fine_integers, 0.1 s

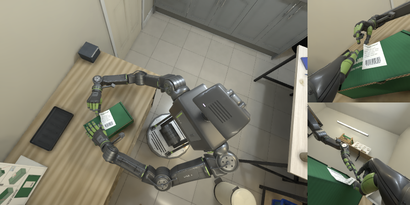R 487 -361 974, 42 76 -50, 24 44 87, 10, tips 17 30 123, 15 67 125, 6 43 74, -10 40 66, -21 39 60. L 517 -237 926, -3 -23 -97, -33 92 -21, 30, tips 56 -104 74, 27 -143 97, 4 -154 102, -17 -145 97, -40 -123 85. Base. Camera 362 -26 1885, -23 -23 -94, -86 51 9
48676,-36083,97400,6314,24464,14130,984,1684,3049,12335,1536,6724,12512,599,4342,7413,-1004,4014,6600,-2096,3859,5981,51727,-23696,92564,5122,-30130,3468,2962,5559,-10398,7440,2680,-14341,9676,441,-15379,10181,-1731,-14507,9747,-4030,-12320,8507,0,0,0

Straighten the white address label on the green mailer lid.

48710,-36044,97376,6327,24476,14126,1006,1529,3004,12337,1543,6729,12511,584,4336,7484,-1011,4025,6589,-2063,3855,5999,51798,-23753,91750,5127,-30141,3513,2950,5563,-10421,7455,2709,-14327,9697,450,-15373,10189,-1719,-14462,9743,-4019,-12446,8360,5,0,2
